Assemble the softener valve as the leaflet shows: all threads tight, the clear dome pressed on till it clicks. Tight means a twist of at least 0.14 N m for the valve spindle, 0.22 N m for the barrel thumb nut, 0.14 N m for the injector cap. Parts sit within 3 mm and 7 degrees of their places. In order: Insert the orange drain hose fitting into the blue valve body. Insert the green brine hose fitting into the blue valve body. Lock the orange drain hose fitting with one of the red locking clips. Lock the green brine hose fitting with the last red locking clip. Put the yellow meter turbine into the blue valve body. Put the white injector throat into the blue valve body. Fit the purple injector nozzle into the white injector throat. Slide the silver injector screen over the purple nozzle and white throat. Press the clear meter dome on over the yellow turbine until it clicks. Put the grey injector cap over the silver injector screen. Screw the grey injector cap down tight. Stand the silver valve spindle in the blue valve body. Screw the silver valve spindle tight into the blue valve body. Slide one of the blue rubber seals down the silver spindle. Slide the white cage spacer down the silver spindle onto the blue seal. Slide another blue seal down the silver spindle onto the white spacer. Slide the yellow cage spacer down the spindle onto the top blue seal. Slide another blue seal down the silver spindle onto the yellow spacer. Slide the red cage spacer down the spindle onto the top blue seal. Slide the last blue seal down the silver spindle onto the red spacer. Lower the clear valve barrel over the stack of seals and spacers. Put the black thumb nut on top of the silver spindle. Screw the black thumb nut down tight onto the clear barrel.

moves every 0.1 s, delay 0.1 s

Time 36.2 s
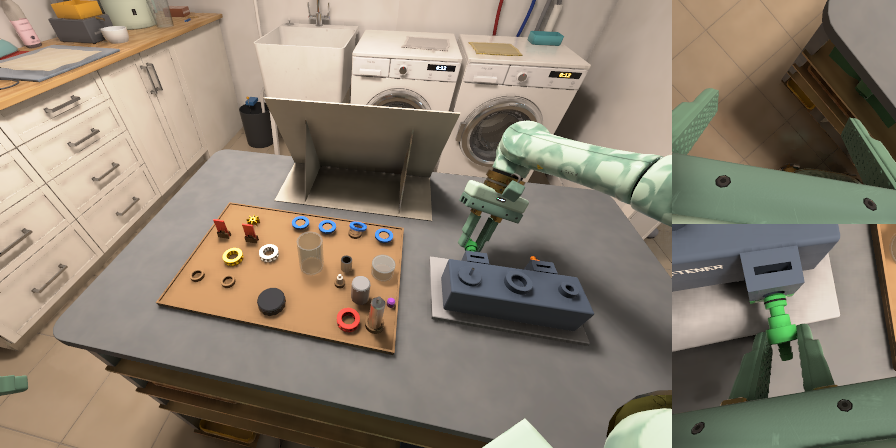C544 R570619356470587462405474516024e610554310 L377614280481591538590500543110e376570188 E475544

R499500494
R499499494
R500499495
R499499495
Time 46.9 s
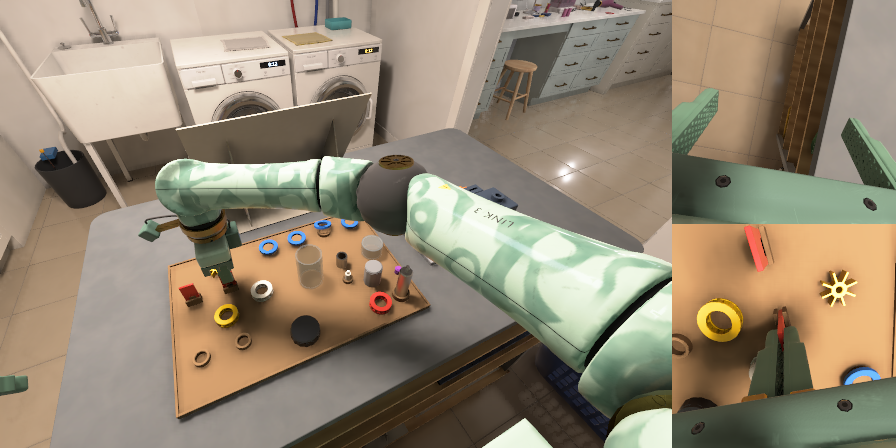C544 R448619336500600500459500591003e519556321 L377614280481591538590500543110e376570188 E475544

R501483501
R507477506
R515475512
R529480524
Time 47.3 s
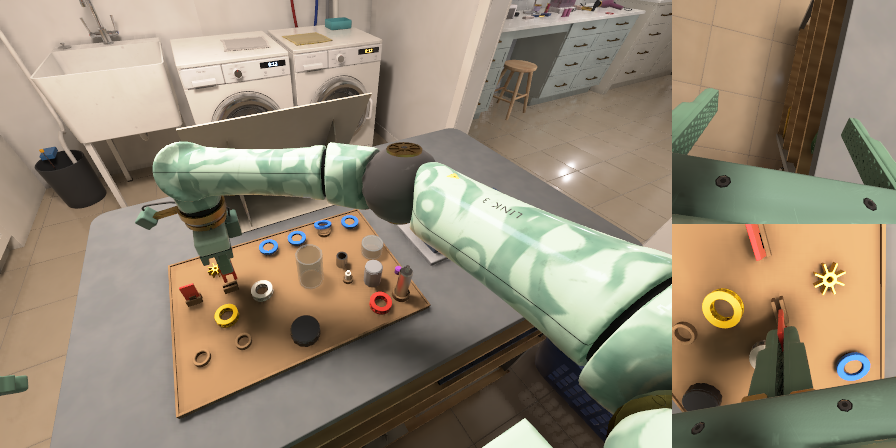C544 R450612338499600501459499591003e520553323 L377614280481591538590500543110e377570188 E475544

R543488536
R550492542499499500500
R551493542
R551492542
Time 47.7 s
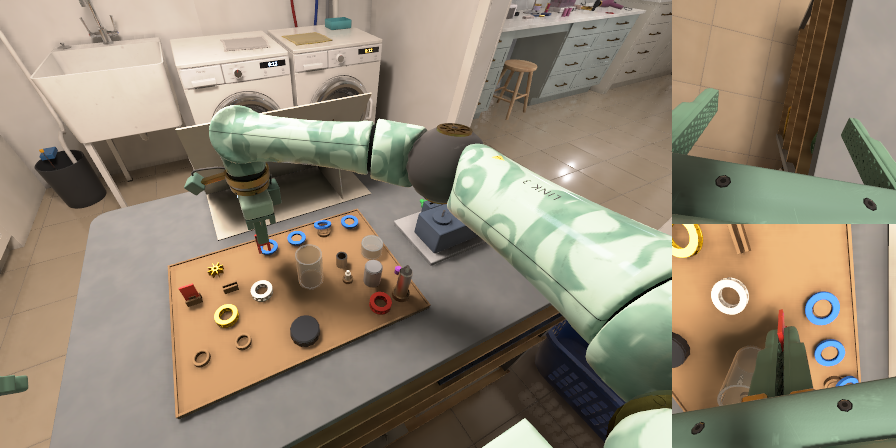C544 R467607353499600500459500591003e534550329 L377614280481591538590500543110e376570188 E475544

R551492541
R552492540e533494505
R554493538501499500500e532494504
R556492535
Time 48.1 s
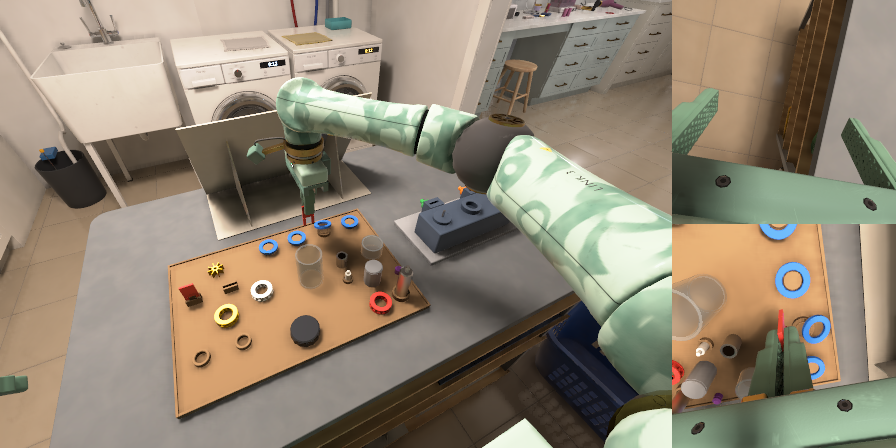C544 R488603370499600500458500591003e549549332 L377614280482591538590500543110e376570188 E475544

R557492532
R559492529
R560492526
R562492522500499499500
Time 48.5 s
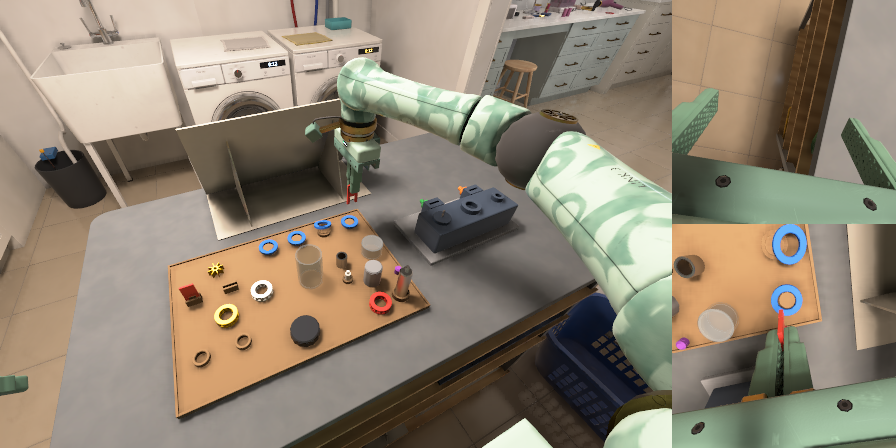C544 R513600384499600500457499591003e563548332 L377614280481591538590500543110e376570188 E475544

R563493518
R564493514
R565492511
R566492509
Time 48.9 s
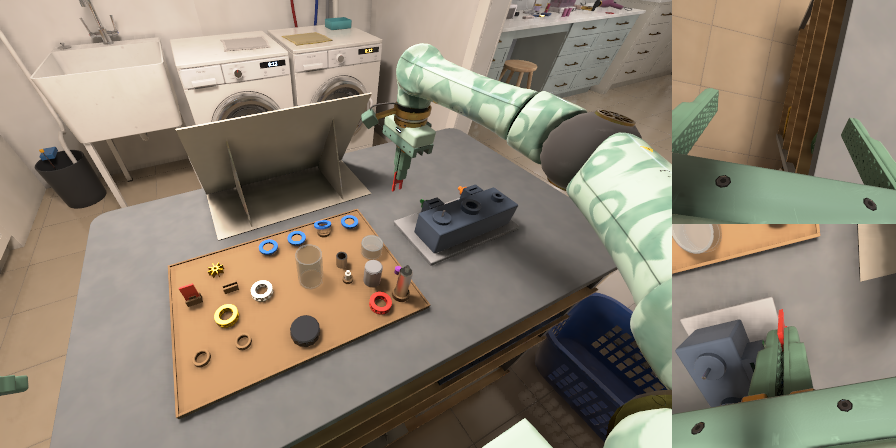C544 R539597391499600500457500590003e576547330 L377614280482591538590500543110e376570188 E475544

R565492508501499500500
R565492508
R565493508
R561495507
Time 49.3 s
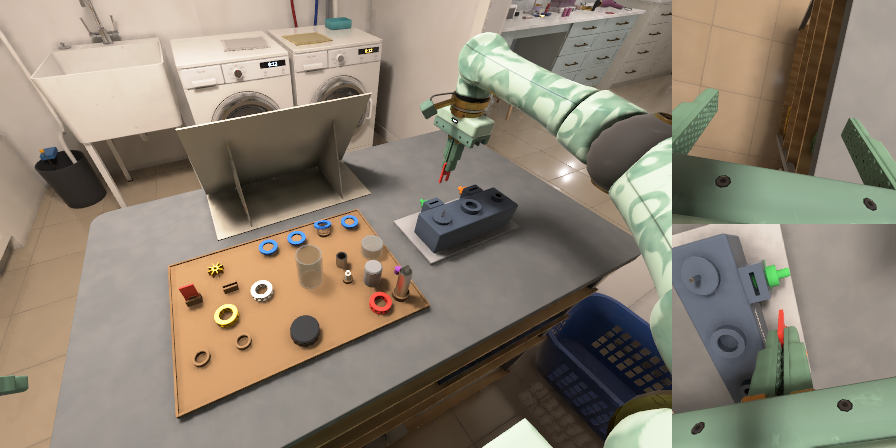C544 R567594395499600501456499590003e588546326 L377614280481591538590500543110e376570188 E475544

R553499506500499499500
R533507504
R513513502
R502511501
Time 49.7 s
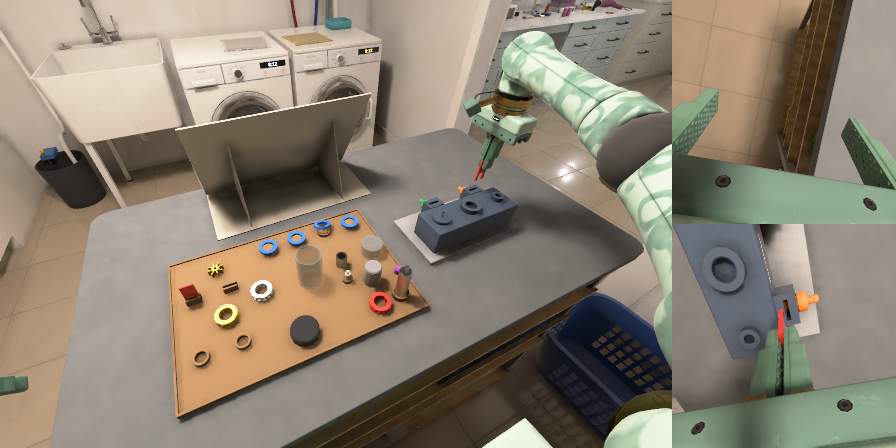C544 R585596398499600500455500589003e590545325 L377614280481591538590500543110e376570188 E475544

hold
hold
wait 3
R500501500
R499503500
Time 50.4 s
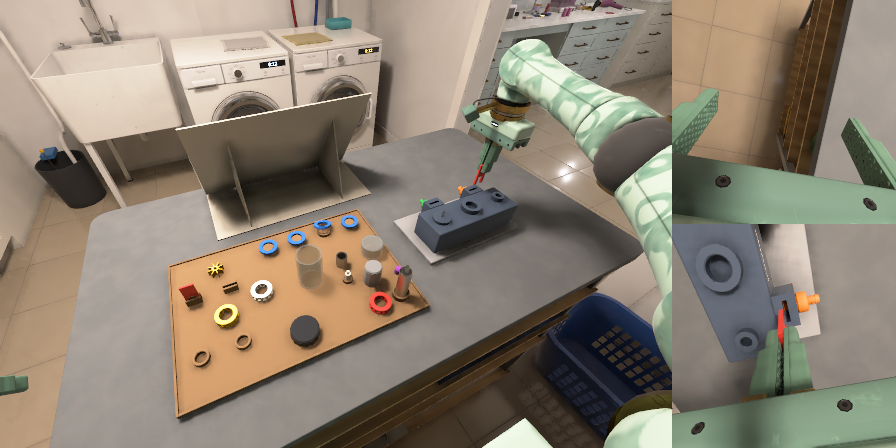C544 R585598398500600500455500589003e590546325 L377614280481591538590500543110e376570188 E475544

R499505500
R499505501
R499505501499501500500
R499505501
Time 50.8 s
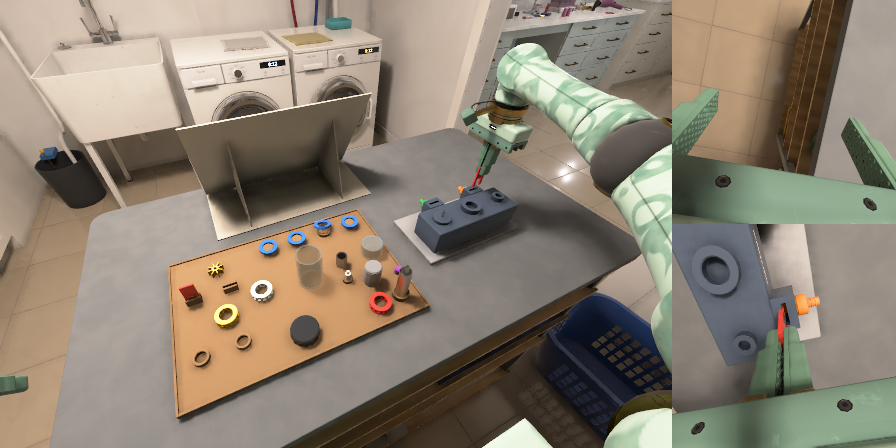C544 R585600398500600500455500589003e589547325 L377614280481591538590500543110e376570188 E475544

R499505500
R500505500
R500505500
R500505500
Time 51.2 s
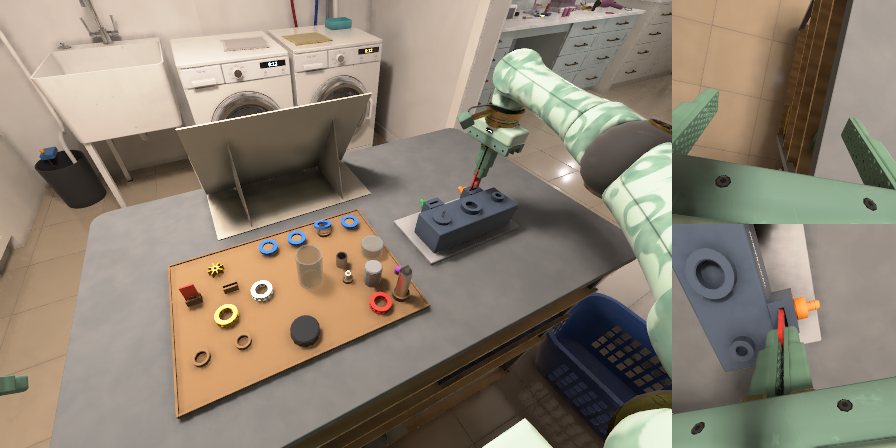C544 R584602398500600499456501590003e587548326 L377614280481591538590500543110e376570188 E475544

R500506499
R500505499
R501505500
R501505500
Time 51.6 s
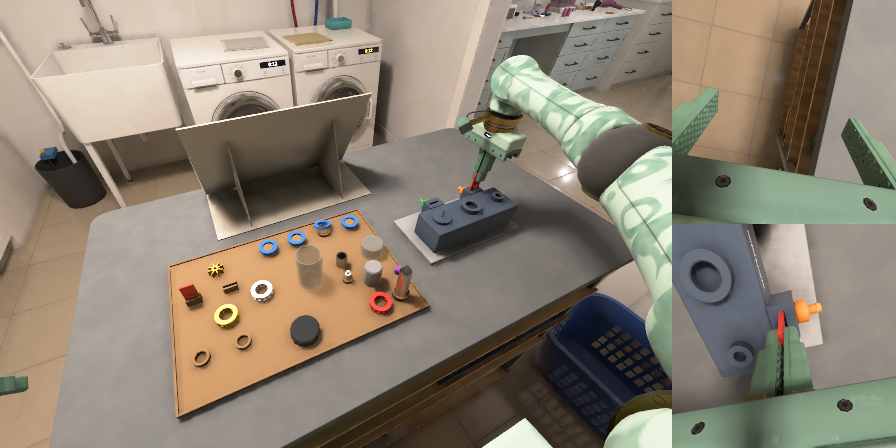C544 R584605398500600499456501590003e587549326 L377614280481591538590500543110e376570188 E475544

R500505500
R500505499
R500505499
R500505500
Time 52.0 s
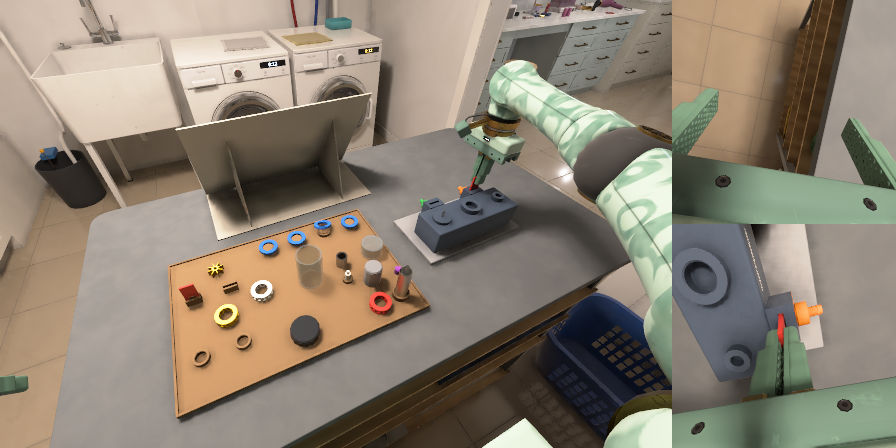C544 R584607398500600499456501590003e586550326 L377614280481591538590500543110e376570188 E475544

R500505500
R500505500
R501505499
R501505499
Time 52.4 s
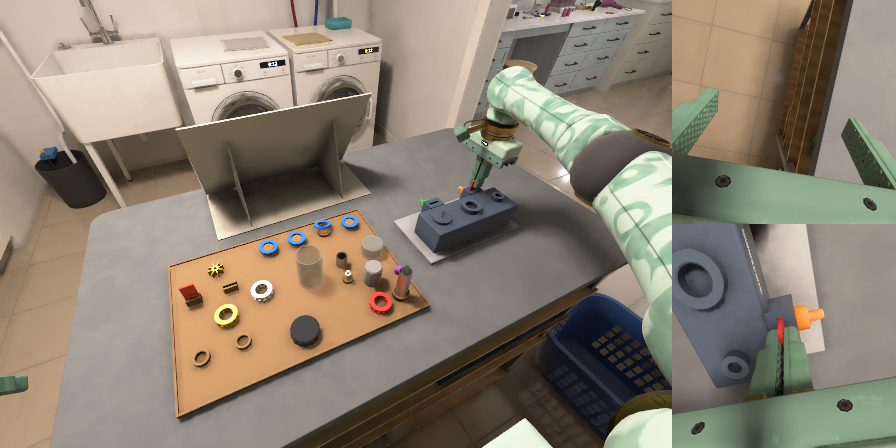C544 R584609399499600499456501590003e585551326 L377614280481591538590500543110e376570188 E475544

R501505499
R500505500
hold
hold
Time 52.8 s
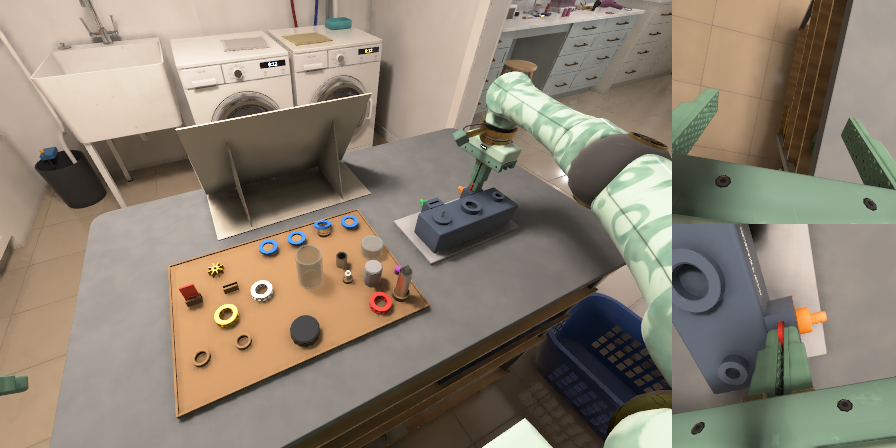C544 R584611399499600499456500590003e585552327 L377614280481591538590500543110e376570188 E475544

hold
R500500500
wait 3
R500501500500500500519
R500501499
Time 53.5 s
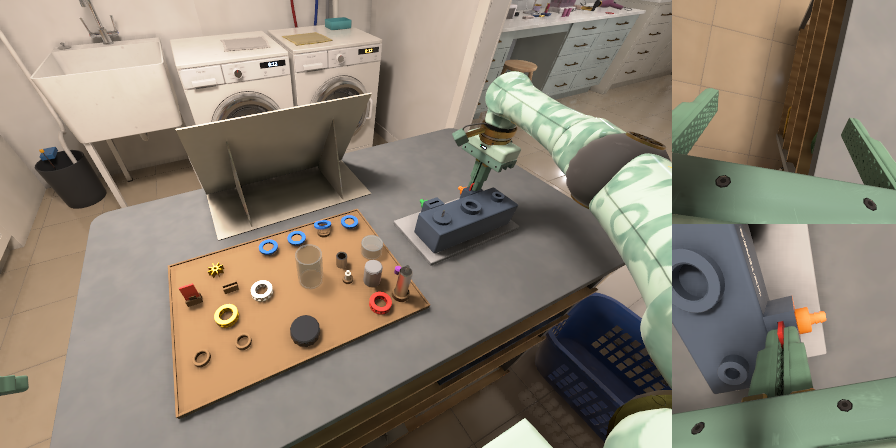C544 R584611399500600499456501590003e585552327 L377614280481591538590500543110e376570188 E475544

R500501499
hold
hold
hold
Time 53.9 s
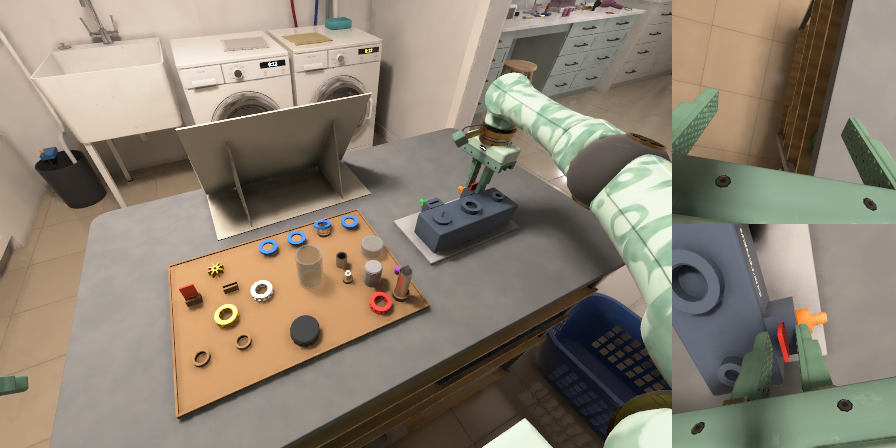C544 R584612398500600499456501590022e585552326 L377614280481591538590500543110e376570188 E475544

hold
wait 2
R500498499
hold
hold
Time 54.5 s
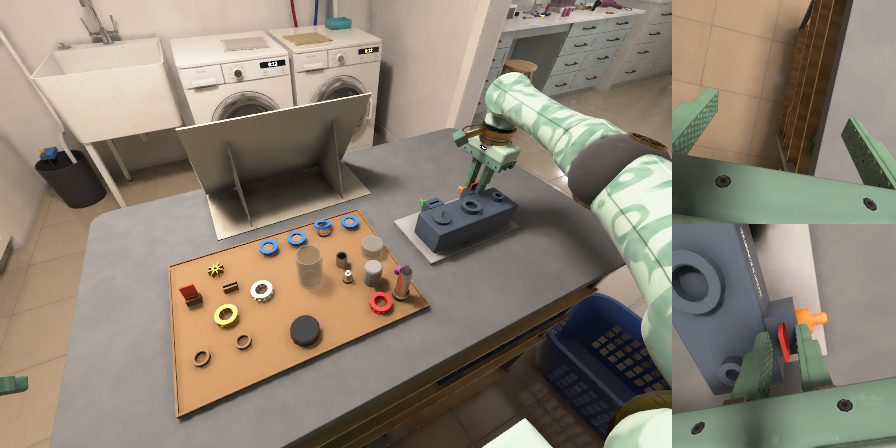C544 R584611398500600499456501590022e585552326 L377614280481591538590500543110e376570188 E475544

R499496499
R497488498500500501500
R487482494
R466484485499500503500
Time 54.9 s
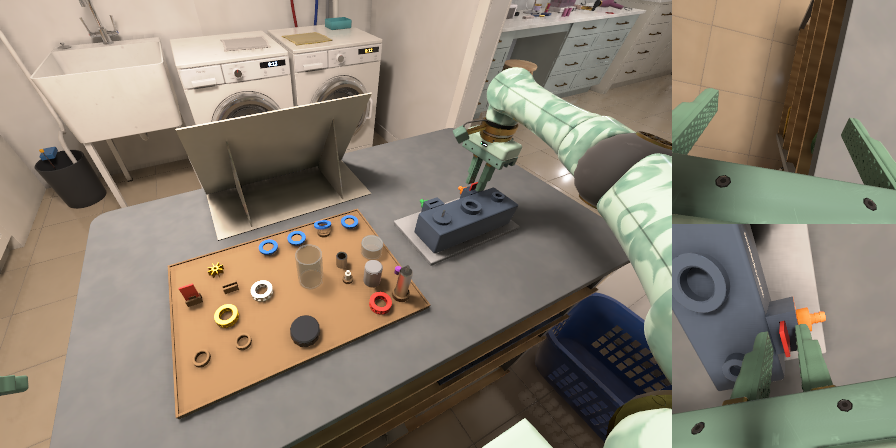C544 R583608398499600499456500590022e587551326 L377614280481591538590500543110e376570188 E475544

R450488477498500504500
R442490474497500504500
R440490473497501504500
R438491472497501504500e498496501
